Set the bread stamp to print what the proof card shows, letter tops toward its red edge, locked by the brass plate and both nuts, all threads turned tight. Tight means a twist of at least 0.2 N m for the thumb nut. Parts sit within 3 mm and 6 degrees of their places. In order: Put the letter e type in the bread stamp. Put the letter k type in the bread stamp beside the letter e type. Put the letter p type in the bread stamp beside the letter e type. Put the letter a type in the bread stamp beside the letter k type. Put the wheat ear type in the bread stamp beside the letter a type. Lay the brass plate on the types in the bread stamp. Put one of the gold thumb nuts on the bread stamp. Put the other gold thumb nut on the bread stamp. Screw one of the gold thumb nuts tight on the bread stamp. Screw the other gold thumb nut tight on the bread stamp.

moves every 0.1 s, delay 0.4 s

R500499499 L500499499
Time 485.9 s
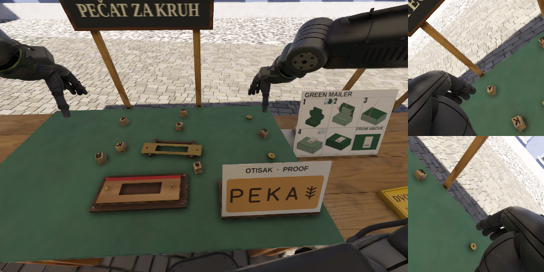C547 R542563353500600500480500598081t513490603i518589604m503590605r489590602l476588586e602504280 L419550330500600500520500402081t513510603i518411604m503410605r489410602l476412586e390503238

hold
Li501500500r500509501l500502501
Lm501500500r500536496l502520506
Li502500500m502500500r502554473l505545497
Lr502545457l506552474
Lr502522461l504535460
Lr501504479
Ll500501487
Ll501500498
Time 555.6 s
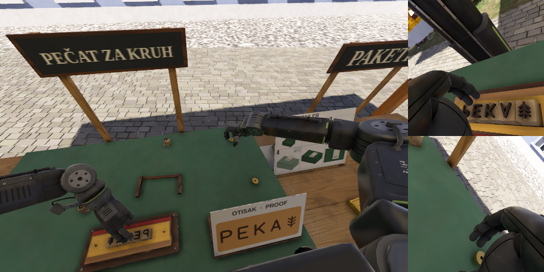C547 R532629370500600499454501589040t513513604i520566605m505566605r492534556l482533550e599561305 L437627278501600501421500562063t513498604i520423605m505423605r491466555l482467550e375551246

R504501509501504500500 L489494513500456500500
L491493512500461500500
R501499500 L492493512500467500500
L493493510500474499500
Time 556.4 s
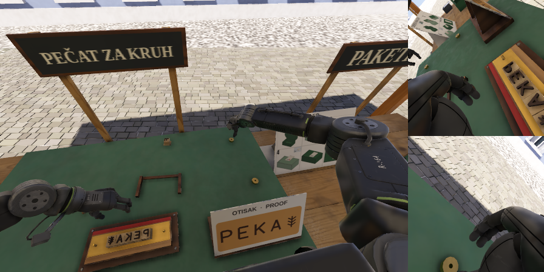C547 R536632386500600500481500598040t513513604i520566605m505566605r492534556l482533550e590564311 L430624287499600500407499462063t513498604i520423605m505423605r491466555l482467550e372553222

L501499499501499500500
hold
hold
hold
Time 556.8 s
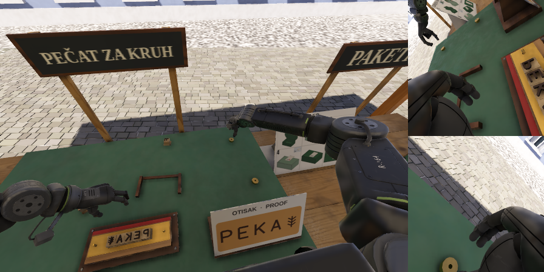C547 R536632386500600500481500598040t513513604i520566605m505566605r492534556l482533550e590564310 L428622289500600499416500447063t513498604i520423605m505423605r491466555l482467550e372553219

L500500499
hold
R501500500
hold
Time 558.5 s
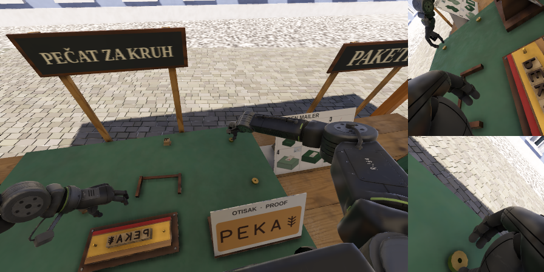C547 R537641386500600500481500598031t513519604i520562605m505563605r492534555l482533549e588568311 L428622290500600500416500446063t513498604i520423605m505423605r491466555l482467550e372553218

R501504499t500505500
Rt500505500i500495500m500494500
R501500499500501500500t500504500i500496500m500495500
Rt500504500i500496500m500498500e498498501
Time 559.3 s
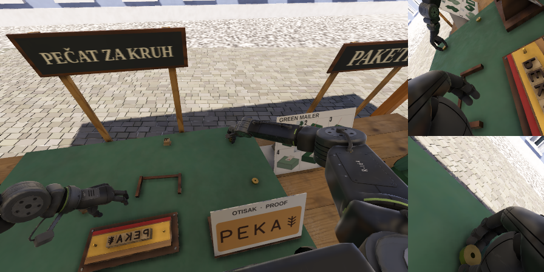C547 R537647386500600500482500598023t513521605i520556605m505556606r492534556l482533550e586572311 L428622289500600500416500446063t513498604i520423605m505423605r491466555l482467550e372553218

Ri499495498l501500498
Rm499493498r500500498l501500498
R501499499i499494499r500500498
R501496499r500500498l500500498 L505499501t500493500i500507500m500506500
R501492499 L513500503500501500500t500489500m500511500
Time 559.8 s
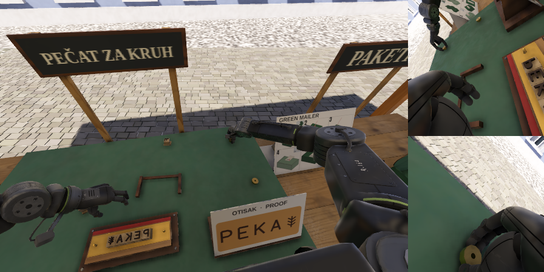C547 R537647386500600500482500598021t513522604i520554605m506556605r492534554l482533549e586571311 L428622290500600500416500446063t513498604i520423605m505423605r491466555l482467550e372553219

R501485498m500492497r500500498l500500498 L526501506t500494500i500507500
R502478496 L539502510500502500500t500495500i500506500m500505500
R505472492500499500500t501514496i499493498r500500498l500501498 L552503513500503500500t500499500i500502500
R509467487t501515496r500500498 L564504517500504500500t500493500i500503501m500502500r500500499l501500499
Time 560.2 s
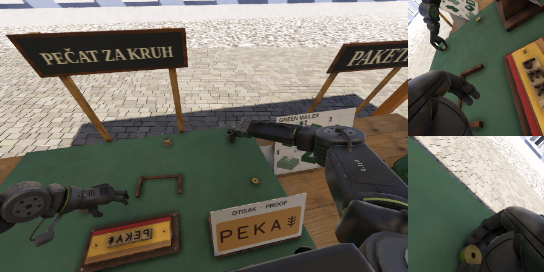C547 R537647386500600500482500598020t513523604i520555605m505556606r492534552l483533547e586571311 L428622290500600500416500446061t513498604i520424605m505424605r491466555l482467550e372553219

R513462482t501516496r500501498e526479488 L574504519500505500500t500501500i500500501m501500500r501500500l501500500
R516458476t501517495i499492497m500491496l500501499e530477484 L580504520501506500500t500496500i500503500m500503500
R519452472t501518494i499491497m500490496e533474480 L582504521501507500500t500501500i500501500m501500500r500500501l500500501
R521447467r499501499e536474474 L582505521501508499500t500499500m499500500
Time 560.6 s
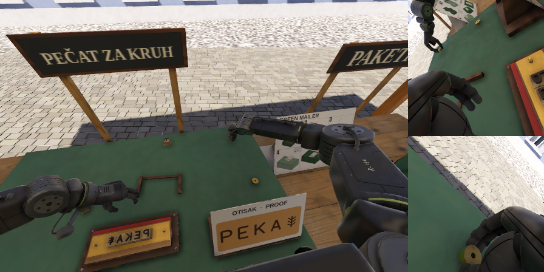C547 R537641385500600500481500598020t513522604i520554606m505556606r492533550l482533545e589568310 L439623293500600500415500447044t513490604i520433605m505433605r491466555l482467550e372553231

R523442464l500501499 L582505521501509499500m500499500
R524439462 L582505521501509499500e563512568
R523440463499499500500 L581505521501509499500
R522444465 L581504521501509499500
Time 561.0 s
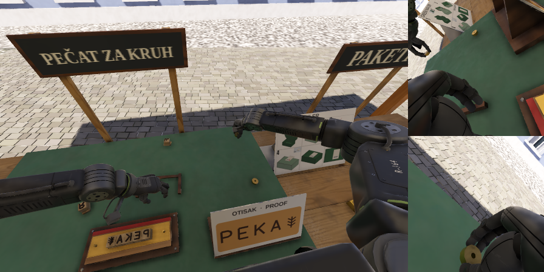C547 R542628379500600501481499598020t513523604i520554605m505555605r492534548l482534543e599561305 L463625300499600499412499453040t513487604i520434605m505435605r492466555l483467550e380555259

R519450470 L581504521501509499500
R515458475 L581504521501508499500
R511466480 L580505521501508499500e578508528
R508475485 L580505522501507499500
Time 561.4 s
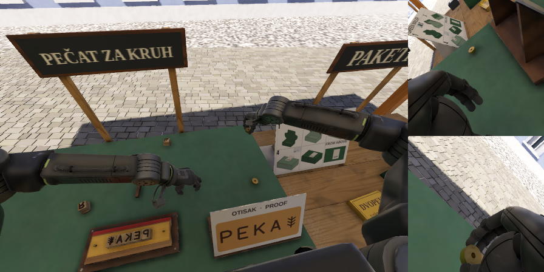C547 R550609367500600501481499598019t512523604i520554605m505555605r491535547l482535543e611553294 L490627307499600499407499463040t513487604i520434606m505434605r492466556l482467550e399559283

R505483489 L578504522502507499500e577516511
L575503520502506499500e574529501
L566503517502505499500e566538492
L556503515e560536487
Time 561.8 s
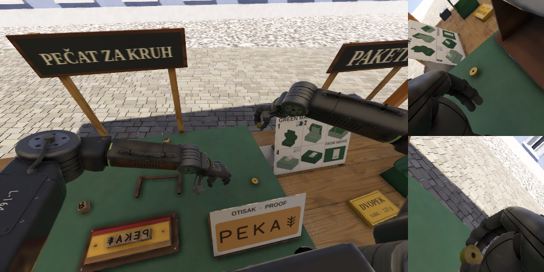C547 R555594359500600501480499598019t512523604i520554605m505555605r491535547l482535543e617550285 L516629315499600499404499472040t513487604i520434606m505434605r492466556l482467550e424563296

Rt503518495r500501499 L543503512501502499500e551530485
L532502508e541519487
L520501505e528511491
L510501502501500500500
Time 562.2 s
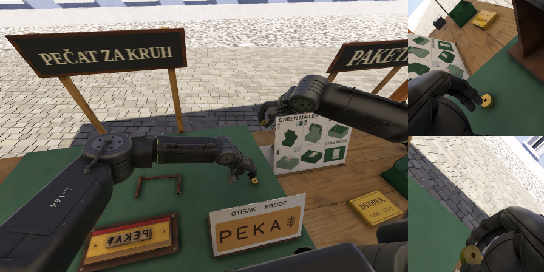C547 R557590356500600500480500598019t512523604i520554605m505555605r491535547l482535543e618549283 L541631322499600499402499480040t513487604i520434606m505434605r492466556l482467550e449570298

L503500501
hold
hold
hold
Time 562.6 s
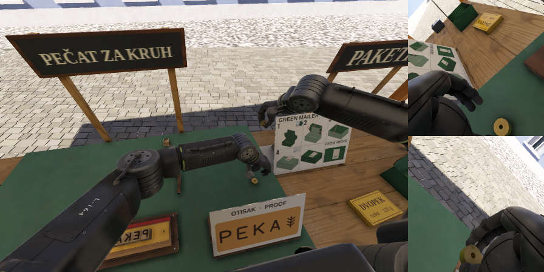C547 R556590356500600500480500598020t513523604i520554605m505555605r491536547l482535542e618549283 L554632326499600499402499481040t513487604i520434606m505434605r492466556l482467550e463578294

hold
hold
R499498498
R498498498
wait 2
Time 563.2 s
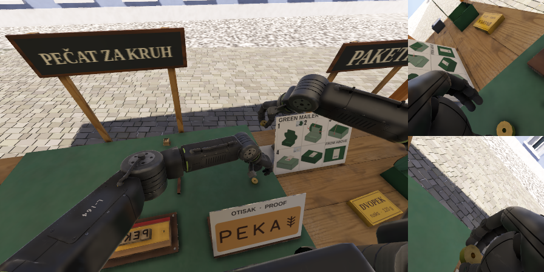C547 R556590356500600500480500598020t513523604i520554605m505555605r491536547l482535542e618549283 L555632326499600500402499481040t513487604i520434606m505434605r492466556l482467550e465578294

hold
L499508498t500498500i500503500m500503500
L498518497t500495500m500502500r500500499
L498528496t500498500
L498531497t500495499i500503499m500502499
L499528497t500501500i500501500m500501500
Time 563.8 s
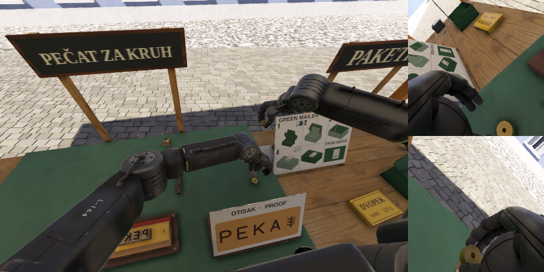C547 R556590356500600500480500598020t513523604i520554605m505555605r491536547l482535542e618549283 L555632327499600500402499481040t513487604i520434606m505434605r492466556l482467550e465578294

L499521498
L499515498i500499500r500500501
L499511499t500498500i500503500m500502500
L499507499t500495500i500506500m500505500
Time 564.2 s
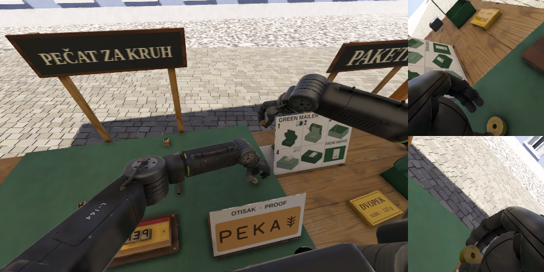C547 R556590356500600500480500598020t513523604i520554605m505555605r491536547l482535542e618549283 L555639326499600500402499481034t513483604i520437605m505437605r492466555l482467550e466582292

L499504499i500505500
Lt500496500i500506500m500505500e502505496
Rt501518494 L499500498501501499500t500496500i500506500m500505500
Lt500496500m500505500
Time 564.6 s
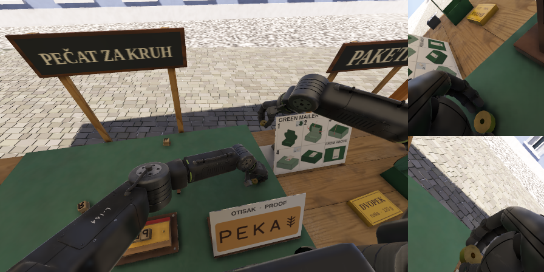C547 R556590356500600500480500598020t513523604i520554605m505555605r491536547l482535542e618549283 L555646326499600500402499481034t513484604i520438605m505438605r492466556l482467550e467585290

L499499499500500500500t500498500i500502500m500501500
L499499499500499500500t501491497i499504498m500503498r500500498l500500499
Lt502484495i499507497m500506497l500500498
Lt502482494i498508497m499508497r500500497l501500498
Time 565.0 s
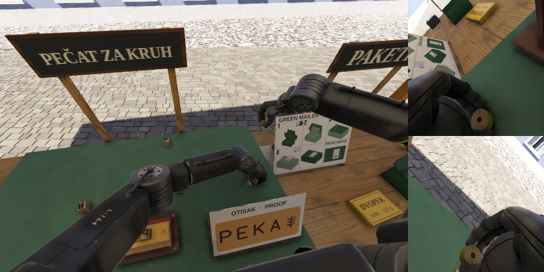C547 R556590356500600500480500598020t513523604i520554605m505555605r491536547l482535542e618549283 L555647326500600500402500482023t513479605i520444606m505443605r492466556l482467550e468587289

Li498509497l501500498
Li498510497r500500498l501500498
Lm500508497r500500498
Lr500500498l500500498
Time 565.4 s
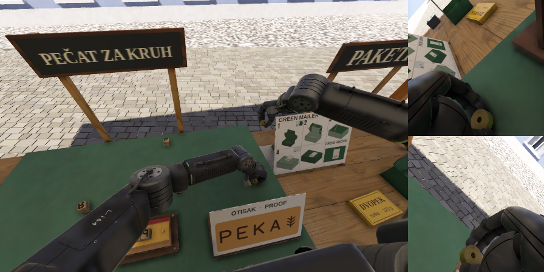C547 R556590356500600500480500598019t513523604i520554605m505555605r491536547l482535542e618549283 L555647326500600500402500481021t513478604i520446605m505444605r492466555l482467549e468587289

L499498498
L499493498t501484495r500500498l500500498
L498487498
L495479499500497500500
L491474499500494500500r500499498l500499498
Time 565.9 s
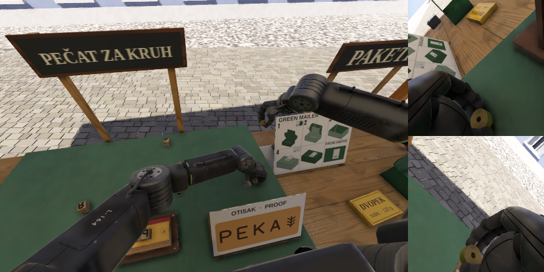C547 R556590356500600500480500598019t513523604i520554605m505555605r491536547l482535542e618549283 L555647326500600500402500481020t513477604i520446605m505445605r492466552l483467547e468587289

L484471500500487500500
L477470500500481500500
L469472500500474500500
L462474500500468500500r500499499l500499499
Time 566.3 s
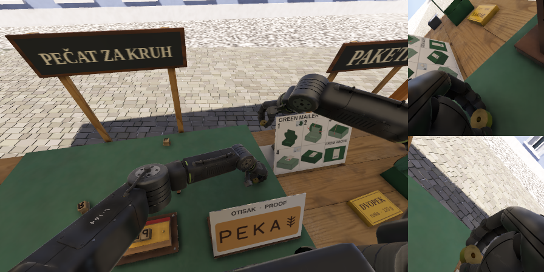C547 R556590356500600500480500598019t513523604i520554605m505555605r491536547l482535542e618549283 L555644326500600500402500481020t513477604i520446605m505445605r492466550l482467545e466586290

L455476501500463500500
L450477501500458500500
L447480502500456500500
L445483502500454500500e469494500
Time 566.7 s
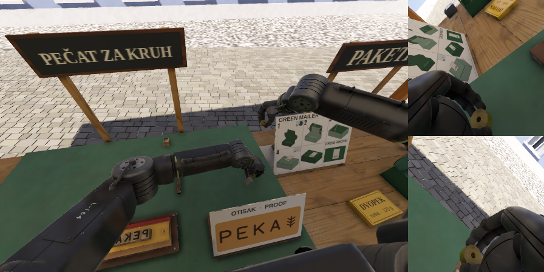C547 R556590356500600500480500598019t513523604i520554605m505555605r491536547l482535542e618549283 L548634326500600500407500462020t513477604i520446605m505445605r492466548l482466543e456583293

L444486502500454500500e472481505
R498500498 L444489501500454501500e476456514
R493503497500499500500 L443492501499454501500e482431519
R486507495500497500500 L442493502499454501500e493411520
